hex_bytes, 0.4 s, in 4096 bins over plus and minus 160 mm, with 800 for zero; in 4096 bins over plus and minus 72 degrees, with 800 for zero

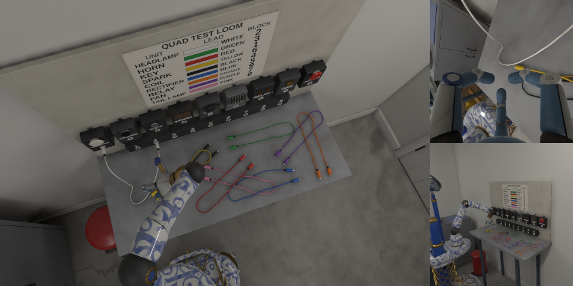R -233 1099 183, -66 75 -9, 74 66 12, 27, tips 0 -21 132, 18 11 133, -18 11 133. Base. Camera 1225, 0 95 32, 100 0 0

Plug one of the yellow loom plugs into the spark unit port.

7E989B7EE7E66CB6A2CFE800800800800800800800800800800800800
